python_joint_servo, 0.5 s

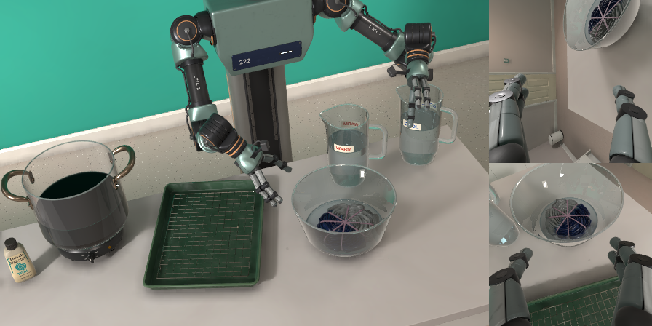R joints 35 1 98 40 -102 49, 615 -100 184, 35 61 -71, 87 -49 0, 118, tips 0 -68 146, 12 67 147, -12 67 147. L joints 27 45 119 58 -80 14, 595 297 298, 75 -33 -57, -59 6 -81, 126, tips 0 75 145, 12 -74 147, -12 -74 147. Torso joints 659. Camera 2025 -397 1414, -78 11 -62, 23 97 -11
right.servo_j([0.603, 0.021, 1.707, 0.700, -1.787, 0.851])
right.gripper.move(0.118)
right.move_thumb(0.000, -0.068, 0.146)
right.move_index(0.012, 0.067, 0.147)
right.move_middle(-0.012, 0.067, 0.147)
left.servo_j([0.473, 0.789, 2.083, 1.018, -1.391, 0.249])
left.gripper.move(0.126)
left.move_thumb(0.000, 0.075, 0.145)
left.move_index(0.012, -0.074, 0.147)
left.move_middle(-0.012, -0.074, 0.147)
torso.move(0.659)

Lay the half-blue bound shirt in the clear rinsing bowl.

right.servo_j([0.549, 0.033, 1.644, 0.752, -1.669, 0.770])
right.gripper.move(0.120)
right.move_thumb(0.000, -0.069, 0.145)
right.move_index(0.012, 0.068, 0.147)
right.move_middle(-0.012, 0.068, 0.147)
left.servo_j([0.472, 0.790, 2.083, 1.019, -1.390, 0.250])
